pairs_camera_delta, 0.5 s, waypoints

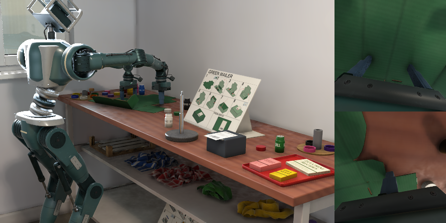R -33 -56 2730, 2 98 19, 78 10 -62, 0. L -240 -74 2869, 0 98 22, -63 17 -76, 99. Base. Camera 577, 1 -98 -22

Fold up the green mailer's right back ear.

R: position x=-30 y=-42 z=+21 rotation rx=+1.2 ry=-0.3 rz=-0.6 | L: position x=+0 y=+15 z=+0 rotation rx=-0.2 ry=+0.4 rz=+0.0 grip=+1 | base forward=+0 left=+0 turn_left=+0.0
